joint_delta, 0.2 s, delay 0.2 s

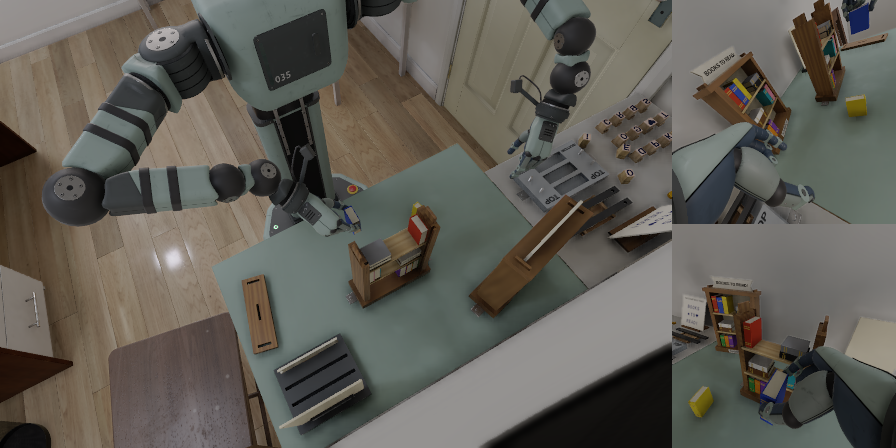R joints 91 54 63 139 13 43 -26, 400 -37 189, 1 68 -73, 100 -1 1, 23, tips 13 14 105, 12 63 105, 5 38 53, -8 35 48. L joints 92 82 74 94 45 -27 -99, 438 365 143, -17 -25 -95, -82 57 0, 37, tips 13 -5 105, 13 -74 106, 5 -36 62, -8 -34 55. Torso joints 777. Base. Camera 748 -182 891, -44 14 -89, 46 88 -9

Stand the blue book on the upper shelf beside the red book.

R621332551358663399722485t501513498i502487498m500500501r500501499 L501501500503501501501499t500500500m500500500r500500500 B500500500
